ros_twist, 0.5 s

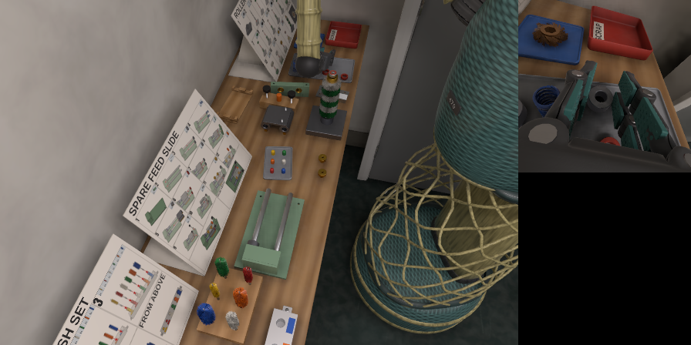R 354 -585 40, -46 -75 -48, -85 52 0, 32. Base. Camera 694 617 1021, -2 -58 -82, -99 11 -5

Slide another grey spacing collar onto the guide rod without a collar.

twist: {linear: {x: 0.027, y: 0.029, z: 0.063}, angular: {x: 0.10, y: -0.05, z: 0.02}}
gripper: {position: 0.000}
cmd_vel: {linear: {x: 0.000, y: 0.000}, angular: {z: 0.000}}
